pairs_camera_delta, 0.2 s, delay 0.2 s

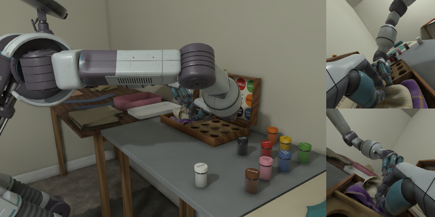R 157 44 1446, -31 57 76, -39 -81 44, 0, tips 22 57 150, 31 68 153, 6 68 153. L 119 -20 1493, 34 93 -15, -50 31 81, 0, tips 22 -53 151, 28 -71 154, 6 -66 152. Base. Camera 497, -4 -96 -28

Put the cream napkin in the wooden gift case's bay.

R: position x=+0 y=+0 z=+0 thumb thumb_x=+2 thumb_y=+18 thumb_z=-8 index index_x=-2 index_y=-15 index_z=-7 middle middle_x=+0 middle_y=-7 middle_z=-3 | L: position x=+8 y=+2 z=-15 rotation rx=-5.2 ry=-0.1 rz=-3.7 thumb thumb_x=+4 thumb_y=-21 thumb_z=-9 index index_x=+1 index_y=+19 index_z=-7 middle middle_x=+0 middle_y=+4 middle_z=-2 | base forward=+0 left=+0 turn_left=+0.0
